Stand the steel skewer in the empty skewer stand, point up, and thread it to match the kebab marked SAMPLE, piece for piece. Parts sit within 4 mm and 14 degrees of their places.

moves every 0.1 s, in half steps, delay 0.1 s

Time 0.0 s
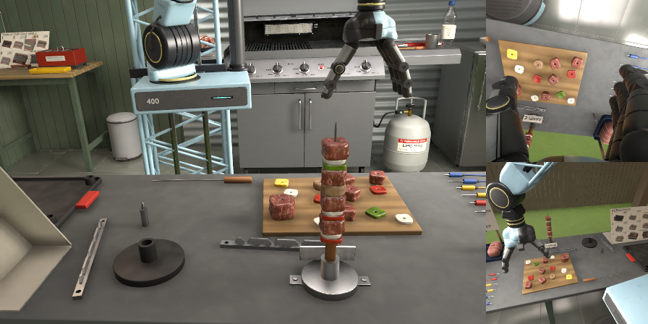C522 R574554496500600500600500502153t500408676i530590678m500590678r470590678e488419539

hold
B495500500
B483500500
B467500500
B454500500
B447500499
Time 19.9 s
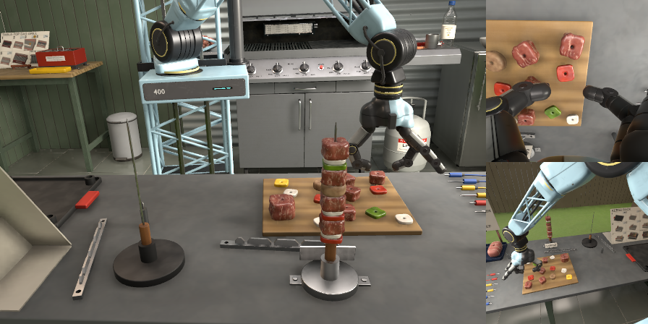C522 R580599476500600500599500490047t500464658i530625657m500534660r470624657e514455536

R496558502500508500500
R496566502
R500548500500502500500
R500532500
R500524500
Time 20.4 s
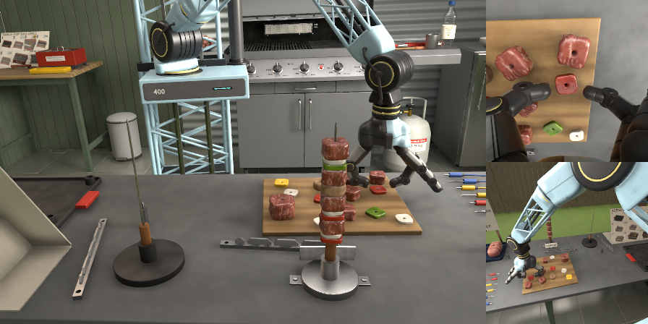C522 R580611476500600500599500486047t500464658i530625657m500534660r470624657e518462533

R498518500
R498512500e508506502
hold
Rm500500501
hold
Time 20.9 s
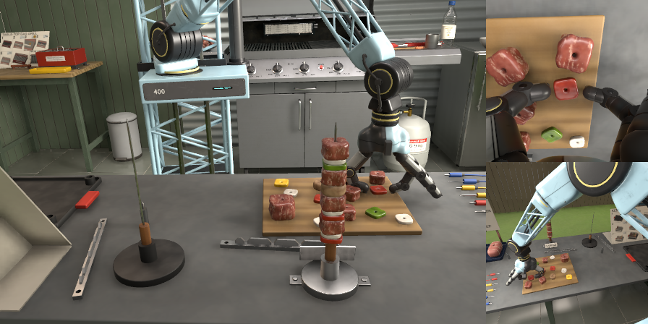C522 R580614476500600500599500486047t500464657i530625657m500534659r470624657e519463533

hold
R500498502t500502501m500497501
R500494502t500504501m500496501
R500494500m500495500
Rt500504500m500495500
Rt500506500m500495500
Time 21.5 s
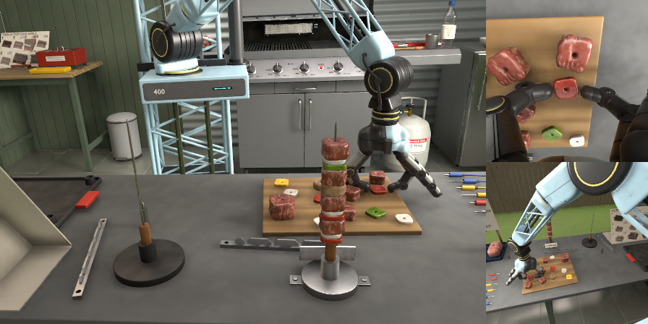C522 R580613476500600500599500486039t500467658i530625657m500530660r470624657e519463533

Rm500495500
Rm500495500
Rt500498499m500499500
Rt500500499i500498502m500497499r500499501
Rt500501498i500493506m500496497r500493506
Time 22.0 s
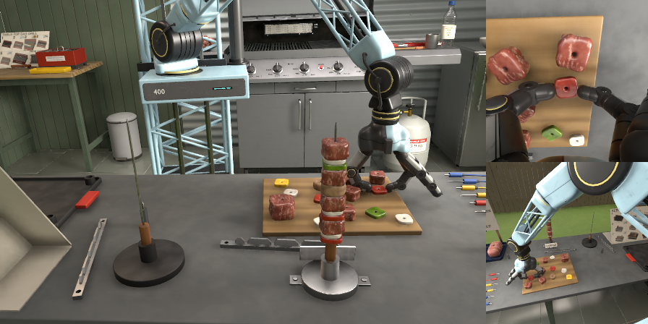C522 R580613476500600500599500486032t500470658i530625657m500525660r470624657e519463533

Ri500493506m500496498
Rt500503499i500492506m500495499r500492506
Rt500504499i500492506r500492506
R498498502i500492506m500495499r500492506
R498490502t500505499i500492505r500492505
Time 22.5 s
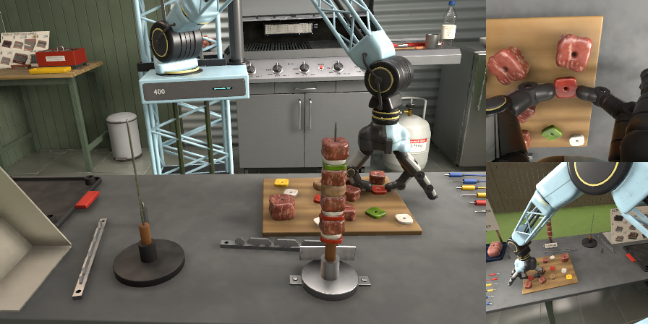C522 R580613476500600500599500486029t500471658i530614666m500523659r470614666e519463533

R498480500i500492505m500494498r500492505
R490466495i500492505r500492505
R479456489i500492505r500492505
R461446480500504500500i500493504r500493504
R443440473500508500500
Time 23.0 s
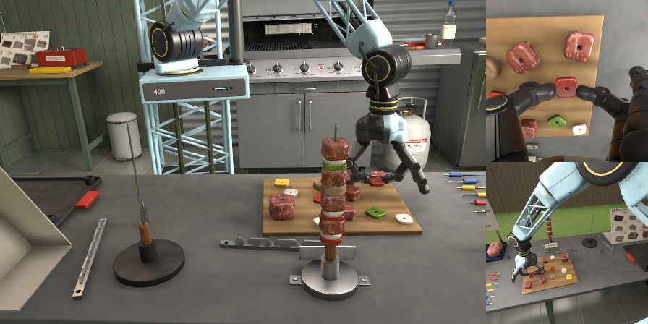C522 R577605475500600500599500486028t500472658i530602673m500523660r470601674e516459534

R424436466500512500500
R410432457502514500500
R402432454502516500500t500504498i500498501r500498500
R401434452500516500500t500504498m500494498
R399434452500516502500r500498501
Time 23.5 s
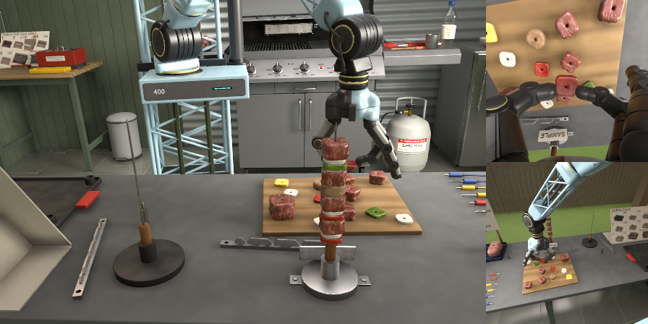C522 R556588465501600500597499474027t500472658i530598675m500522660r470597675e501446535

R397434450500518502500r500498501
R397438452502518502500i500499500
R397438452502516500500e452472507
R397438452500516500500e453476509
R397438452500516502500i500498500
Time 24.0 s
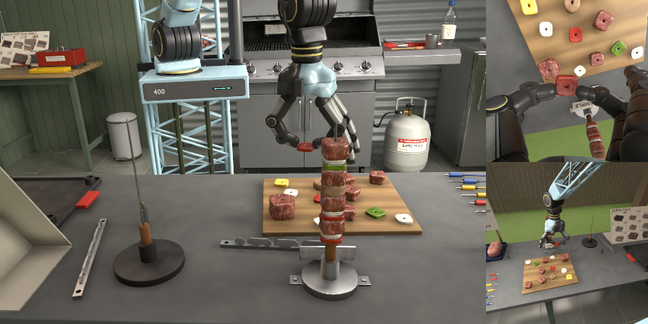C522 R529571452501600500592499460027t500472658i530596676m500523660r470595676e486437537

R395438452502518502500
R395438452502518502500
R395440452500516500500
R396440454500516500500
R395440452500516502500
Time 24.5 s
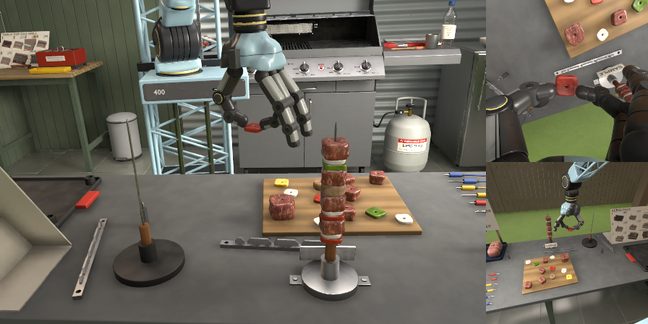C522 R502556440501600500585500447027t500472658i530594676m500523660r470595676e473432538

R395440452500518502500
R394440454500518500500
R394440454500516500500
R394442454500516500500
R398448454500516502500
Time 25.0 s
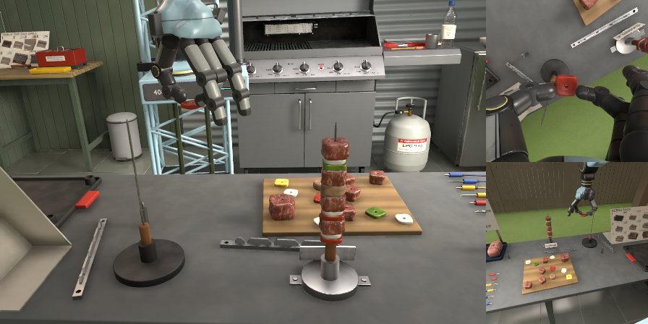C522 R472538426501600500574500433027t500472658i530594676m500523660r470595676e461431535

R406454458500514502500
R418460465500512500500
R434472472500510500500
R447484477500508500500e491512483
R471494486e499508488
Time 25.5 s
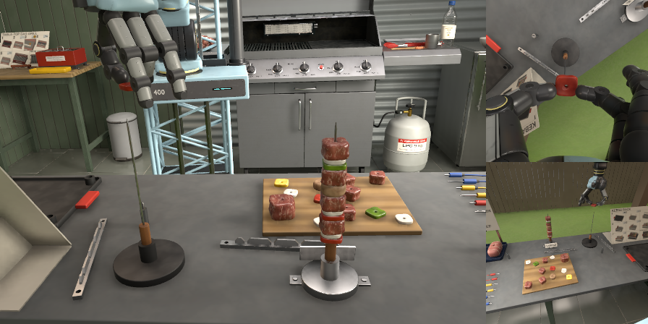C522 R453529418500600500568500426027t500472658i530594676m500523660r470595676e454433531

R490498495500502502500
hold
hold
R500520498
R500540496
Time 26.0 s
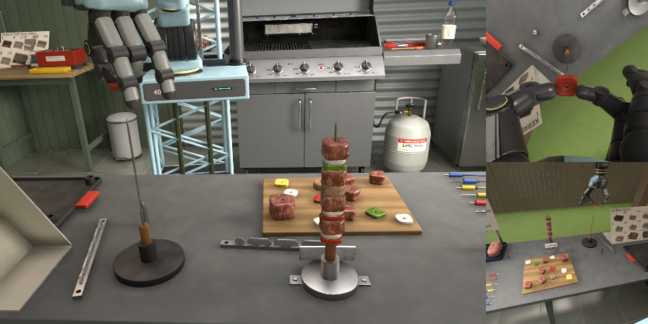C522 R451530417500600500566500425027t500472658i530594676m500523660r470595676e455434530

R500552496
R502548496
R500534500
R500520500
R500516500
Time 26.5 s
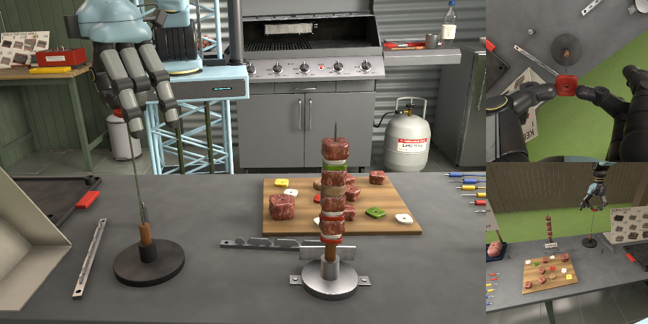C522 R451540416500600500566500425027t500472658i530594676m500523660r470595676e455437527

R500522500498500500500
R500532500492500508500
R502540502485500517500
R506546504481500523500
R506550504476500527500
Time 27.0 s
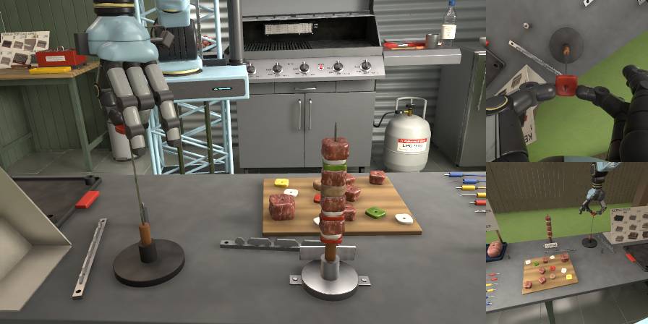C522 R451548416492599493566500425027t500472658i530594676m500523660r470595676e457436528

R502552504474500529500
R504550504474500529500
R504550504476500529500
R504554504476500529500
R504564504481500523500
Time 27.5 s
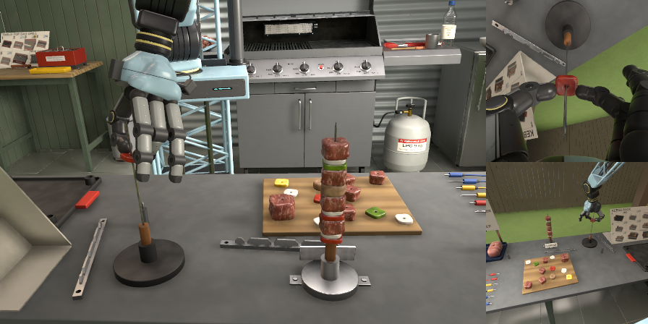C522 R451561416470592474566500425027t500472658i530594676m500523660r470595676e473435533

R504576504487500515500t500504499m500493497
R500588502494500508500
R500592502
R500584502
R500574502
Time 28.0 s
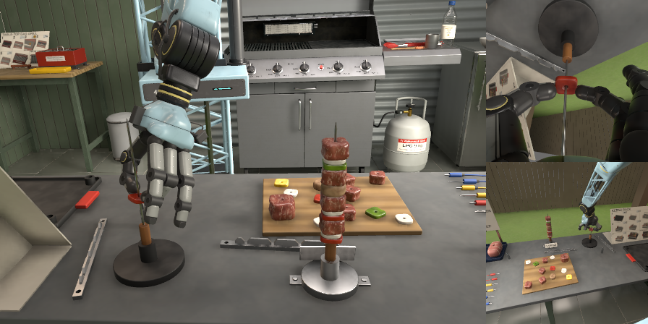C522 R451581417462586467566500425027t500472658i530594676m500522660r470595676e488445528

R500556500
R500540502
R498520500
hold
R500502500
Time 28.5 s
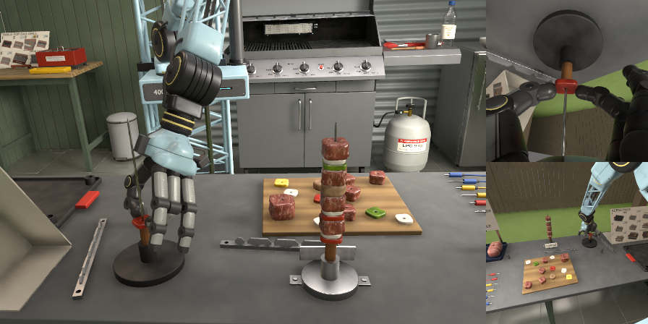C522 R451592417462586466566500425027t500472658i530594676m500522660r470595676e492452523

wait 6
Rt500502499m500496498
Rt500501500m500499500
Rt500499500m500501500
hold
Rt500498500m500502500
Rt500498500
Rt500494500i500504498m500506500r500504498
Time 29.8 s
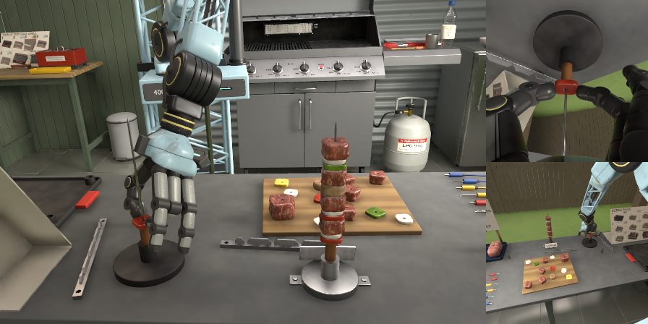C522 R451592417462586466566500425029t500471658i530594676m500524660r470595676e491453523

Rt500492500i500515493m500511500r500516491
Ri500522488r500520489
Rt500497500i500519488m500505501r500520488
R508498508i500514489r500514489
R527498522502504498500i500509492r500508493
